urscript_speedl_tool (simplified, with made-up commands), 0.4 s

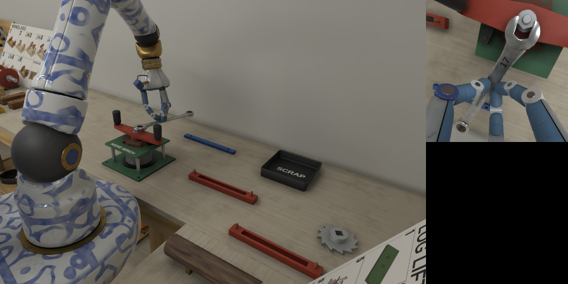R -154 394 934, 14 98 -17, -64 22 74, 4, tips 0 -19 146, 5 2 145, -5 1 145. Base. Camera 517, 1 46 89, 100 -3 0

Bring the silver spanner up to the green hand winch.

speedl(in_tool([0.021, -0.007, 0.001, 0.00, 0.00, 0.00]), a=5)
rq_move(227)
set_thumb([0.000, 0.000, 0.000])
set_index([0.000, 0.000, 0.000])
set_middle([0.000, 0.000, 0.000])
set_base([0.000, 0.000, 0.000])
